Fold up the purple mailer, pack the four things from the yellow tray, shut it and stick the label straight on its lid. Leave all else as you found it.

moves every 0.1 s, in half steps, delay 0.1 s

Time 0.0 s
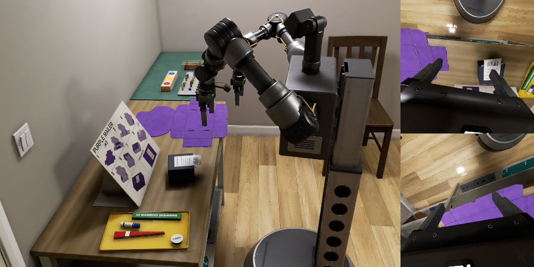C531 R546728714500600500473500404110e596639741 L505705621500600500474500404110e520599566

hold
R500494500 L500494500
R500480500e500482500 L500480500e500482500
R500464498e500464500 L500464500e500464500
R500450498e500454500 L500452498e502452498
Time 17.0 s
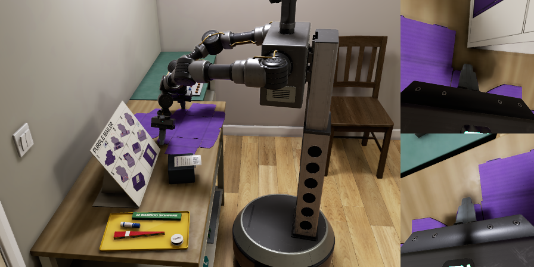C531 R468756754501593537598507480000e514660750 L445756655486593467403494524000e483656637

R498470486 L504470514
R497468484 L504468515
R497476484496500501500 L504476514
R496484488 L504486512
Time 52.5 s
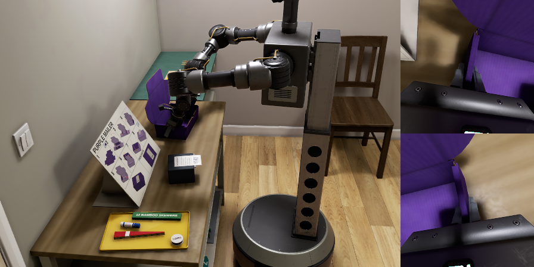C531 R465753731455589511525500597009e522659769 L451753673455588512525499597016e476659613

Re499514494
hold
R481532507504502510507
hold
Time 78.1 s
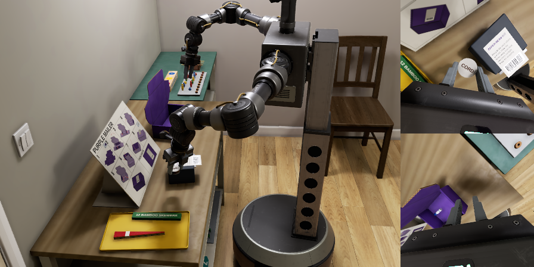C531 R477711755480598491568520570025e541633793 L470732570479594526578500562041e528646513

L492498639
L494500641502496500500
L492500641e393492602
L492500639500496500500e401488615
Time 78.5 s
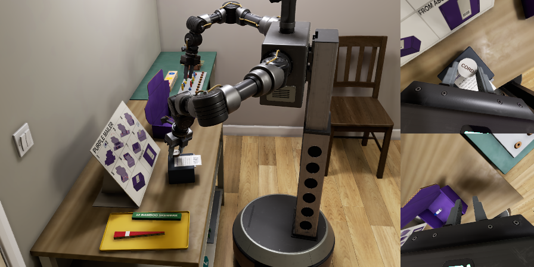C531 R477711755480598491568520570025e541633793 L468732600478594526577500564041e505644529

L492500639500496500500e405492629
L492502641e418496635
L492500639500496500500
L494500639
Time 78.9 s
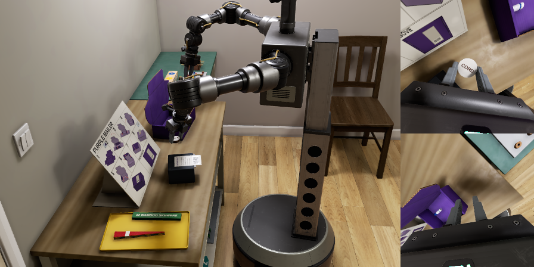C531 R477711755480598491568520570025e541633793 L466733629478594525575500566041e484642555

L494500639502496502500
L492500641
L492500641500496500500e483500645
L492498641e493500645
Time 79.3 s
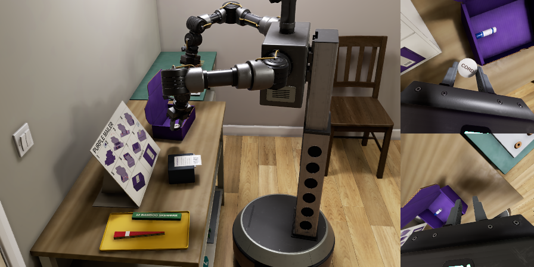C531 R477711755480598491568520570025e541633793 L465733658477594525573500568041e475643585

L492498641500496502500e505500643
L494500639
L492500641500496502500
L493500633
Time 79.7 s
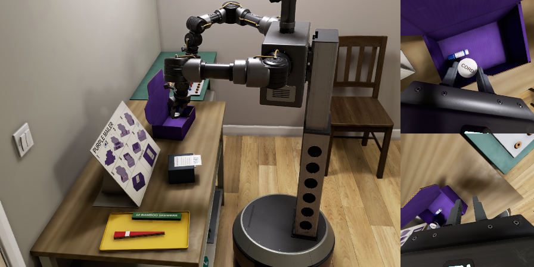C531 R477711755480598491568520570025e541633793 L463733688476594524572500570041e476644615

L493500619502498500500
L493498586502498500500
L496498551
L496500523
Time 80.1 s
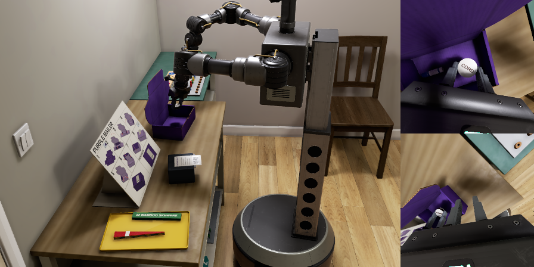C531 R477711755480598491568520570025e541633793 L462733713476594524570500571041e484646639

hold
L498500498
hold
hold
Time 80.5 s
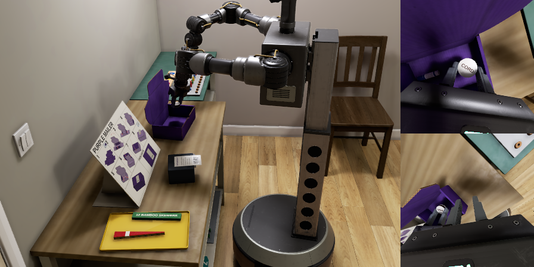C531 R477711755480598491568520570025e541633793 L462733716476594524570500571041e485647643

L500514498
L500532498
L500560498
L500576498
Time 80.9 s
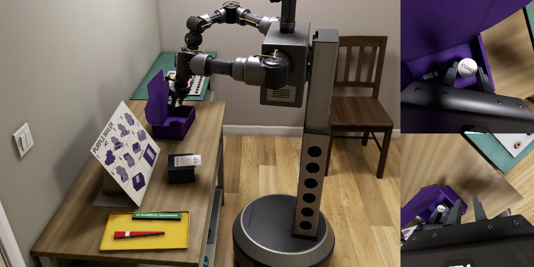C531 R477711755480598491568520570025e541633793 L462736716476594524570500571041e485649643

L500576498
L500562498
L502544498
L502530500500500502511
